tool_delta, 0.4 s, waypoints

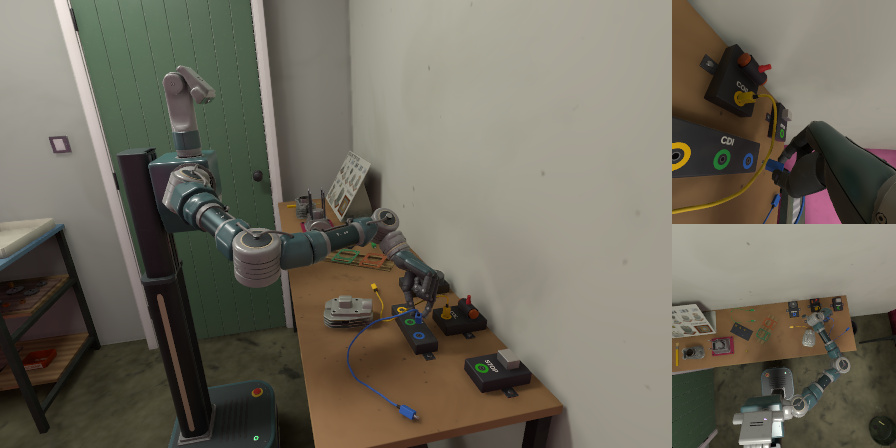R 170 484 710, -16 80 -57, 95 -3 -31, 3, tips 16 34 124, 16 58 126, 6 45 64, -10 42 57, -22 42 52. Base. Camera 581, -2 35 94, 100 5 0

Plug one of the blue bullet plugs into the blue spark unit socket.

R512499508487485485497t501508498i501493498m500500500r500500500l501499501 B500500500
